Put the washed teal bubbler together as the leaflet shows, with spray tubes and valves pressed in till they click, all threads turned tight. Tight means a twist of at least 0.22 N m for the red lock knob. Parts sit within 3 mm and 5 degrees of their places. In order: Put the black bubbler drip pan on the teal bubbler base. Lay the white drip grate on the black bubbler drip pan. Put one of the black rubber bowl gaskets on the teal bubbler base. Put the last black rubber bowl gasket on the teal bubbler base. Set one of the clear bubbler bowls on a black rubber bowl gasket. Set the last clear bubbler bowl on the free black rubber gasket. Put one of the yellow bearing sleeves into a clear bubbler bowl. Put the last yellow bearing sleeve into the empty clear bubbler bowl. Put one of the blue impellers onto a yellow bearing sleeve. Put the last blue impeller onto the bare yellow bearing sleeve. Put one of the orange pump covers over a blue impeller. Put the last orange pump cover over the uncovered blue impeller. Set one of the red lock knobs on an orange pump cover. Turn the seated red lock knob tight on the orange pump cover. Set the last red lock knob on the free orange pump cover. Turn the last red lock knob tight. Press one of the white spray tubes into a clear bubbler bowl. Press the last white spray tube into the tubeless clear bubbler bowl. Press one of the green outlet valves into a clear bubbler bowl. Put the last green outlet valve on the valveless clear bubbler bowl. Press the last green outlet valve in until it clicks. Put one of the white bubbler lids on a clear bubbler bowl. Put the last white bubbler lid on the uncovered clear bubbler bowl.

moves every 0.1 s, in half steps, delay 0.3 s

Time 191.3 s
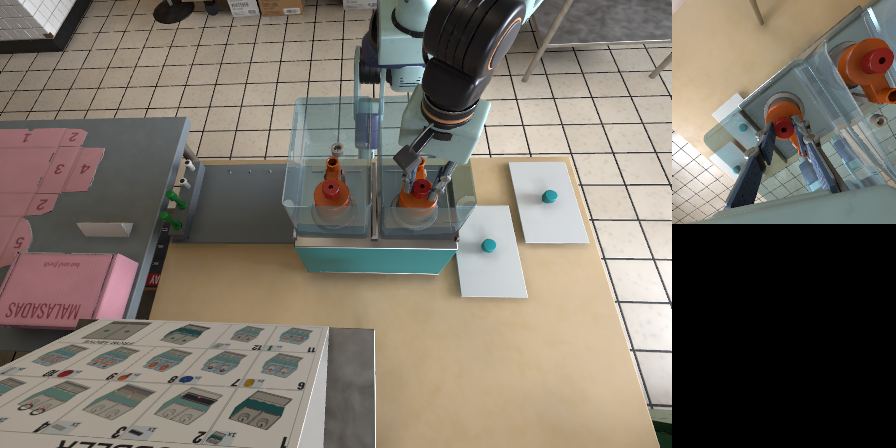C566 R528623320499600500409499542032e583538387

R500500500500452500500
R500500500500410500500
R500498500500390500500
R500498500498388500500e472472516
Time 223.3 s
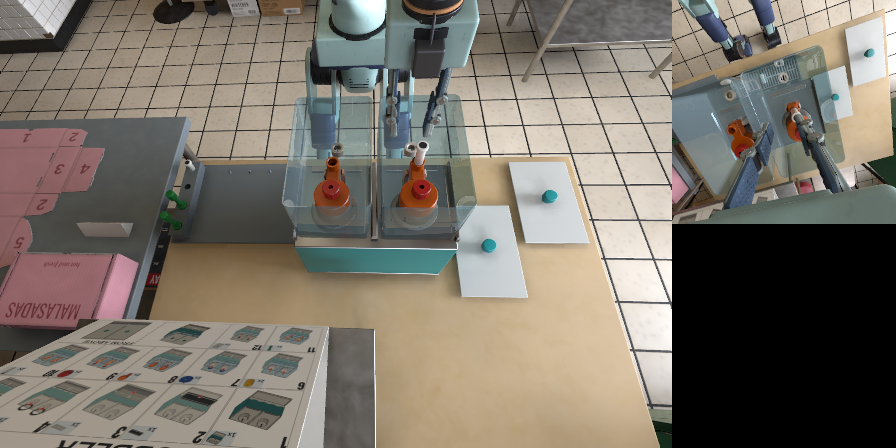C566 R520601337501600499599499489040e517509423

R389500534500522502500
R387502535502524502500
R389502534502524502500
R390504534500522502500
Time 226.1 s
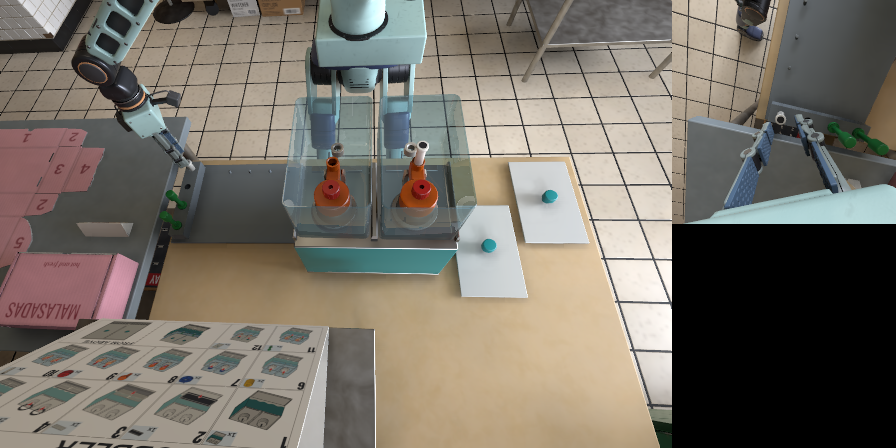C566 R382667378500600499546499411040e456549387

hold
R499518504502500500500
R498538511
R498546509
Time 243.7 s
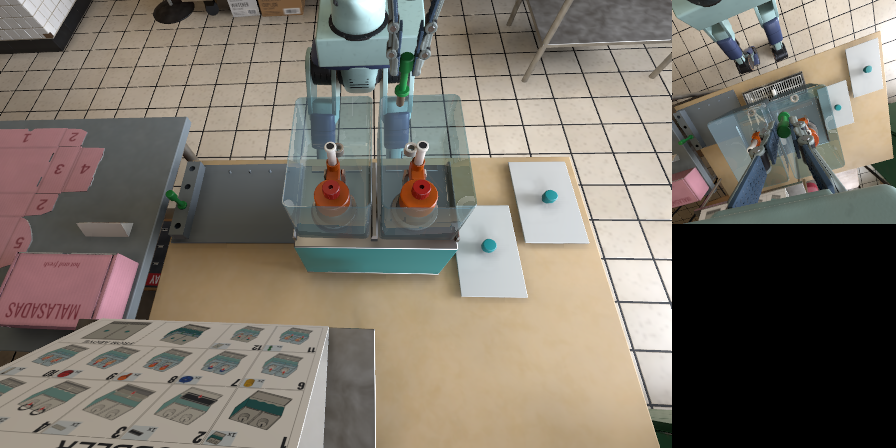C566 R522590354499600500599501490020e506505439

R517546503
R510526500
hold
hold
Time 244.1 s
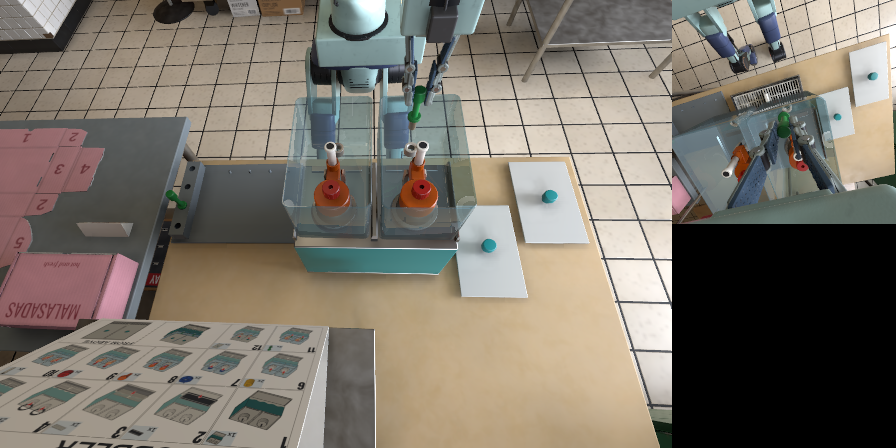C566 R528606355499600501600501495020e510506435

hold
R500514500
R502530498
R501536496
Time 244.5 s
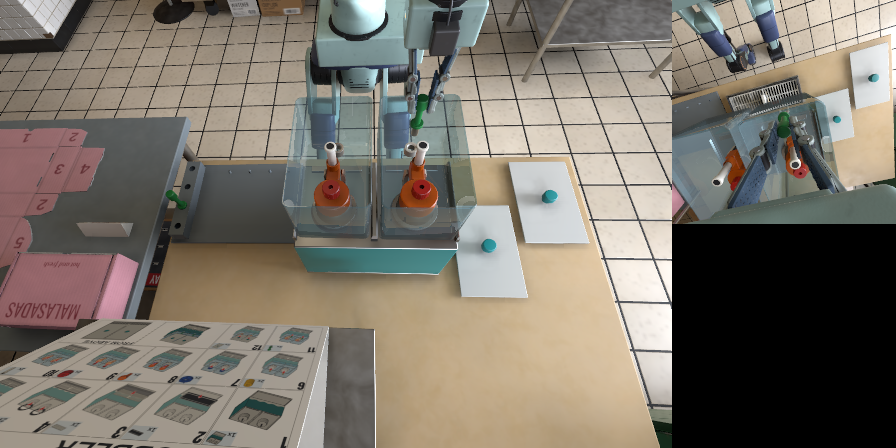C566 R530609355499600500600501495020e512506434

R501534496
R500528500
R500522500
R500526500e515502493
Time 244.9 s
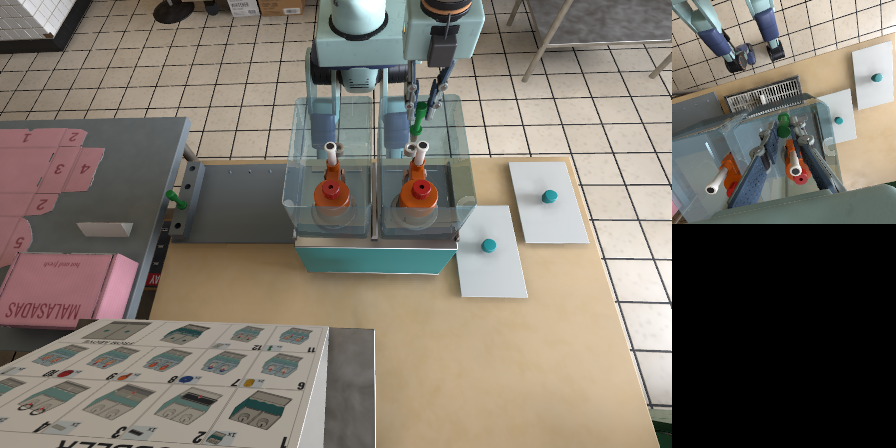C566 R530613354499600501600501495020e513506431

R500534500
R502534500
R500526500498500500500
R500514500
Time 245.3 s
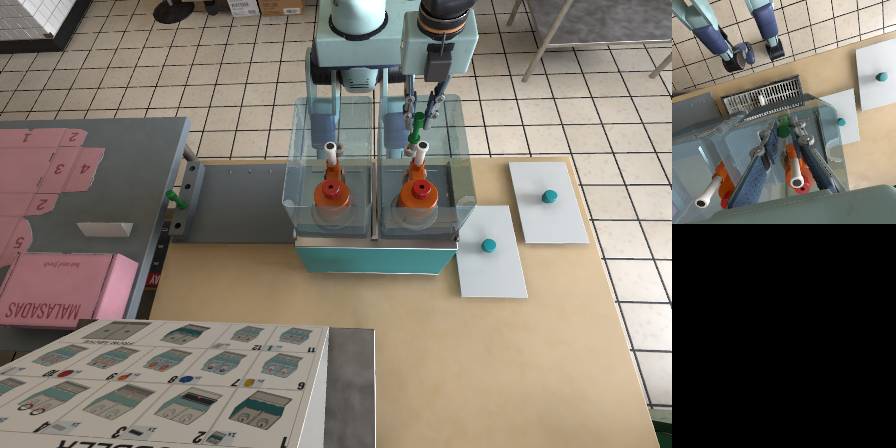C566 R530620354499600501600501495020e516507429

hold
hold
hold
R502502500500500500511
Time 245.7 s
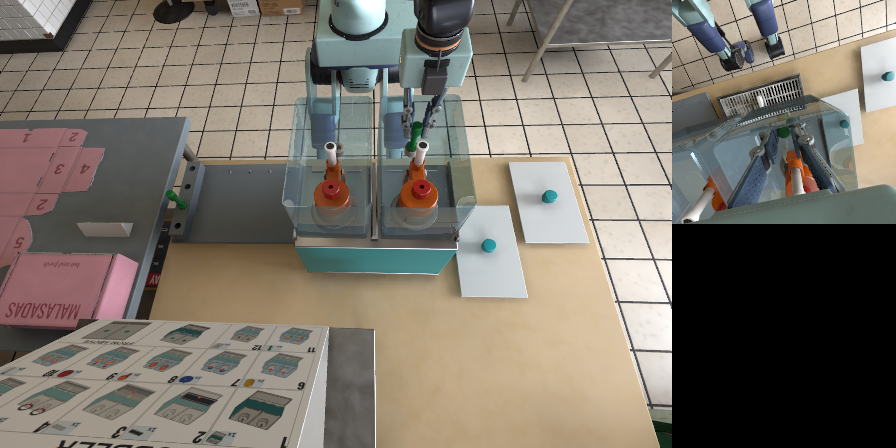C566 R530626354499600500600501495020e518508427

hold
hold
hold
R498490500
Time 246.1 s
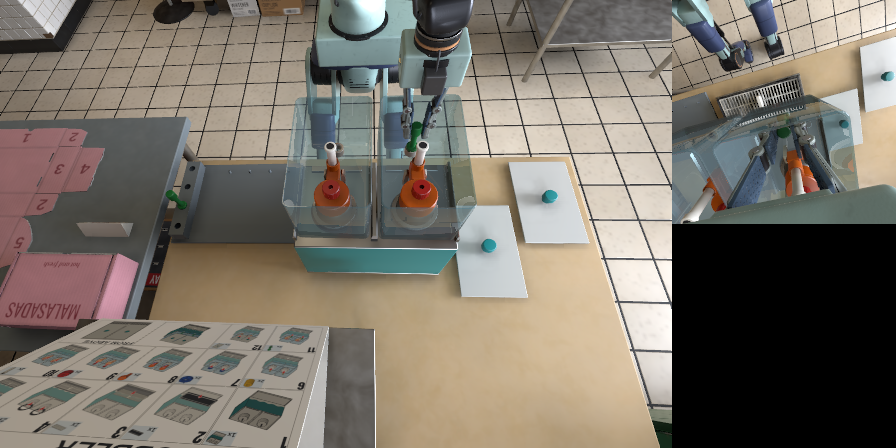C566 R530626354500600500600500495026e518508427

R498474500
R498462500
R498460500
R500470500
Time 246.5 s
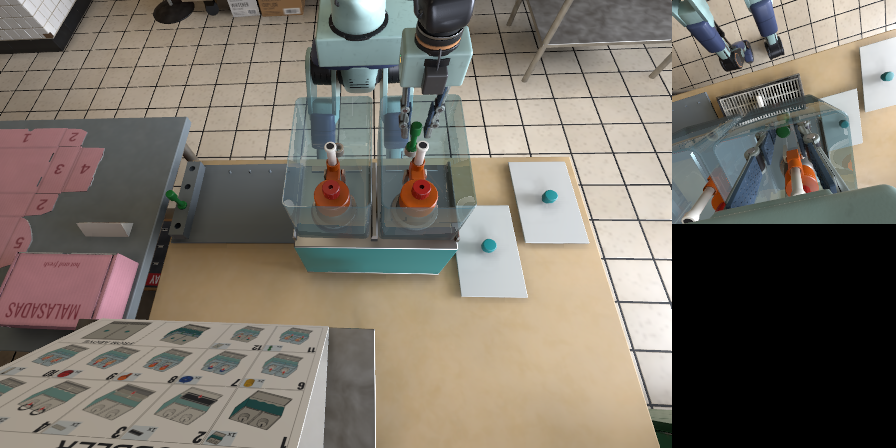C566 R530625354499600500600501495031e518508427

R500486500
hold
hold
hold
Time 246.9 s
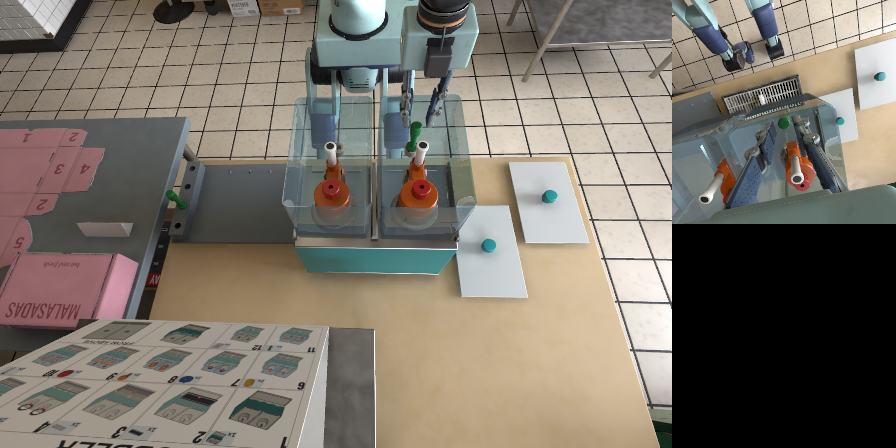C566 R530617354500600500600500495031e515507431

R500504500500500498469
R500508500
R500510500
R500512500
R499516496
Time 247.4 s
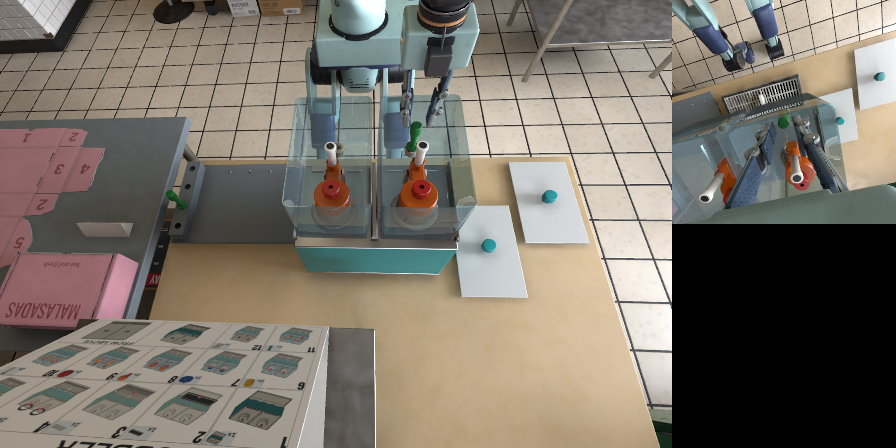C566 R530618354500600500600500495031e515507431

R499518494
R500522492
R500530490
R500534490
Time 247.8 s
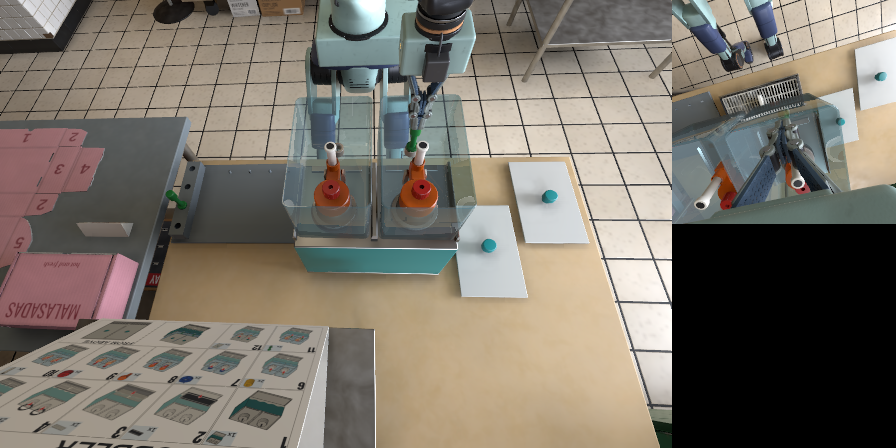C566 R530620354500600500600500495000e515507430

R500538488
R500540488
R500538490
R500504492502500500500
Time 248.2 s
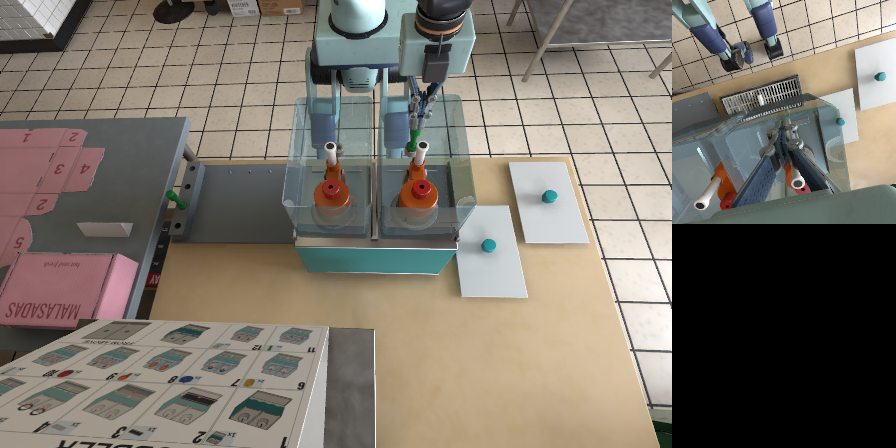C566 R530620354500600500600500495000e516507428

hold
hold
R500504502
hold
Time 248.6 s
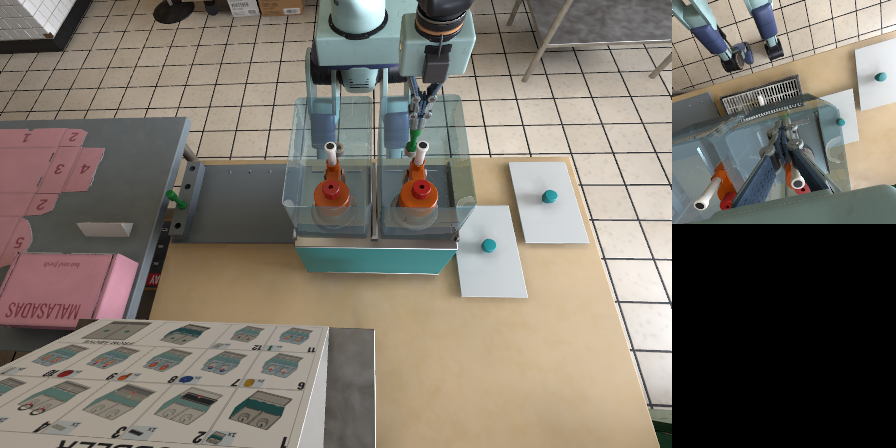C566 R530620354500600501600500495000e516507428

R500502502
R500500502
hold
R502496508498500502500
R500492510496500503500
hold
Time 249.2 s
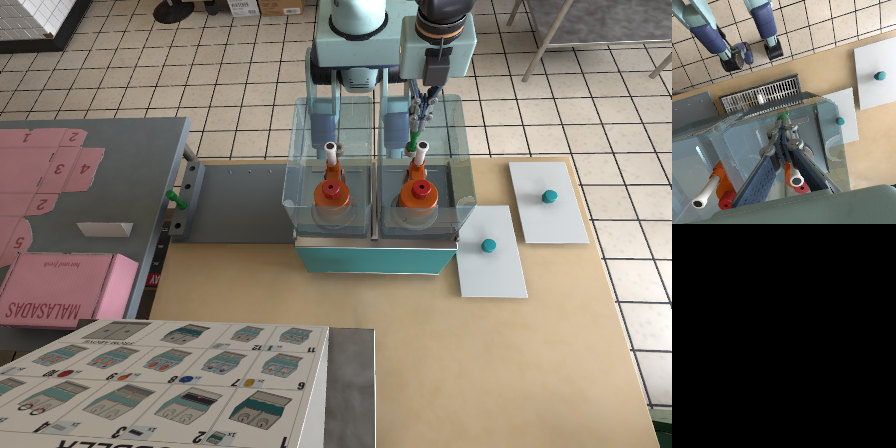C566 R530620353501600501600499495000e516507428

R500500502
hold
hold
R496472501500500500540
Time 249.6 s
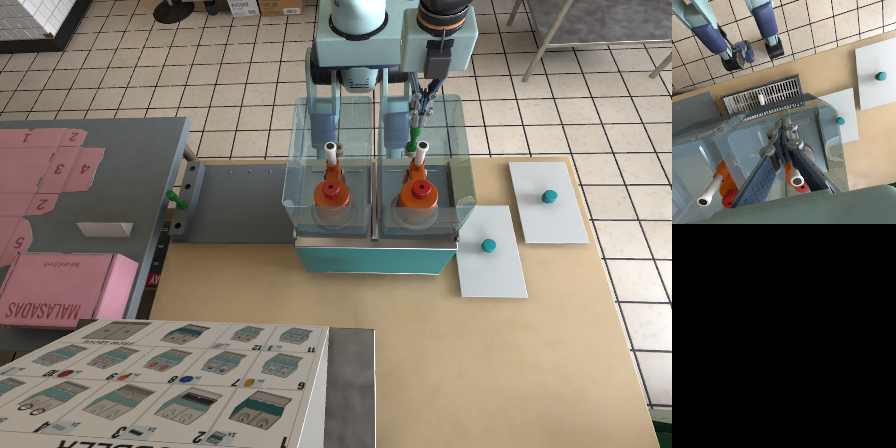C566 R530619354500600499600500495000e515507431

R492444500500500500540
R476424501500504500540
R457420500500506500532
R436438498500510500500
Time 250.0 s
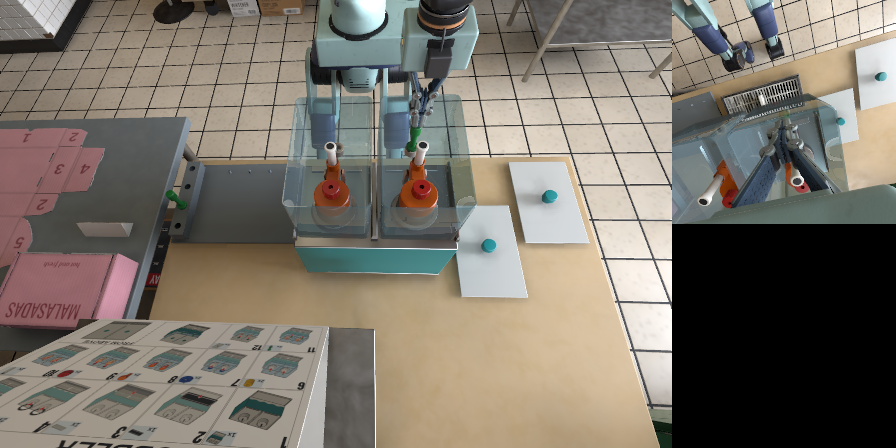C566 R530619354499600500600501495000e514506431

R420462497500512500500
R404486497500514500500
R389498495500518500500
R381504495502518500500
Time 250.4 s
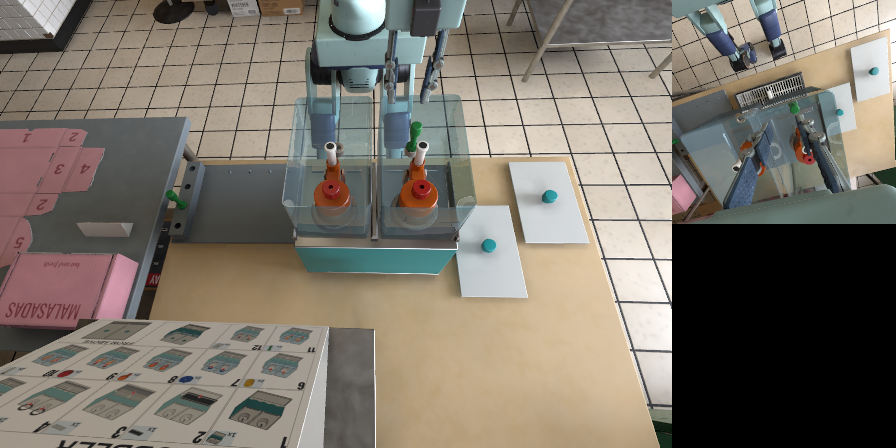C566 R521601354500600499600500490042e507505438

R381504495500518502500
R379504495500520502500
R381502495500518502500
R383506495500518502500
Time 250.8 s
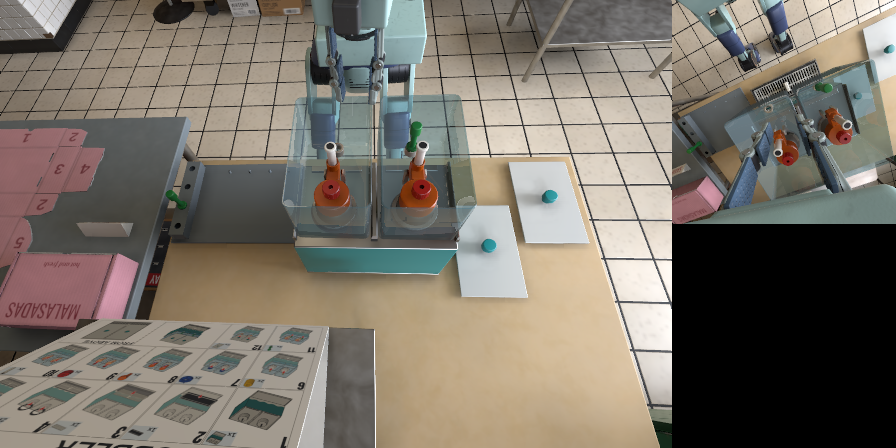C566 R498599353501600499598499478042e504505438

R385514494498518502500e509510441
R391534495498516500500
R399552493498516502500
R401566493498516502500
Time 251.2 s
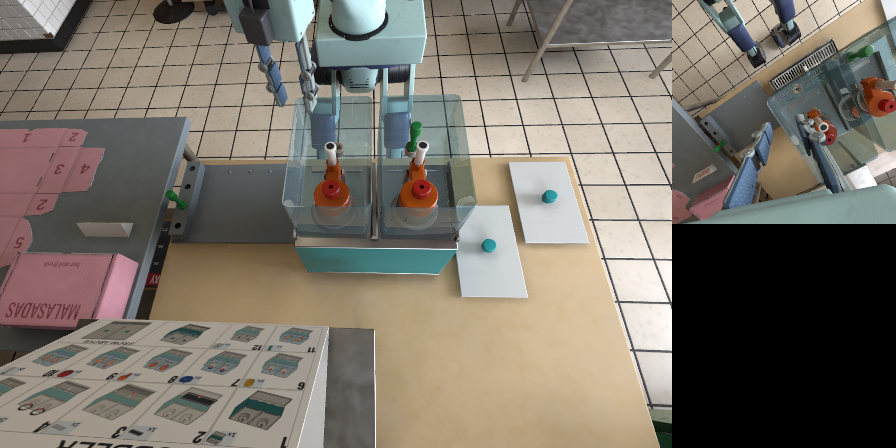C566 R471600352500600500594500465042e505506430

R401570493498514502500
R401570495498514502500
R401570495498516502500
R403570495498516502500
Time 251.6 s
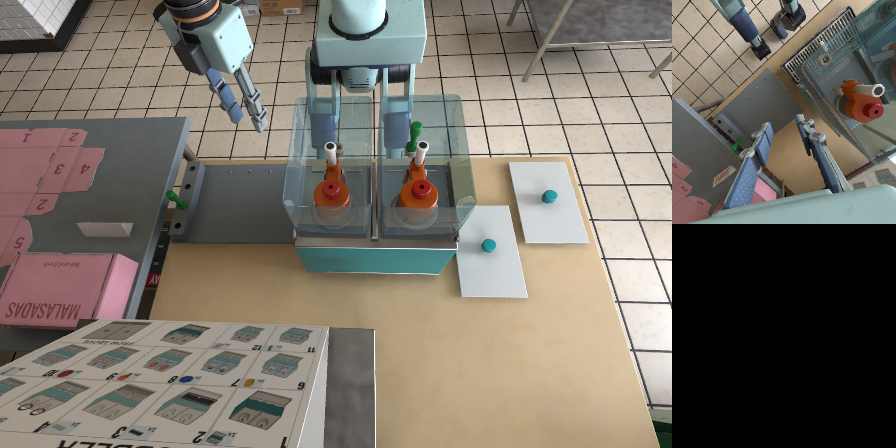C566 R448610351500600499589500454042e505511413

R403570493500514500500
R403570493498514500500
R401572495498516502500
R403570495498516502500e430570457
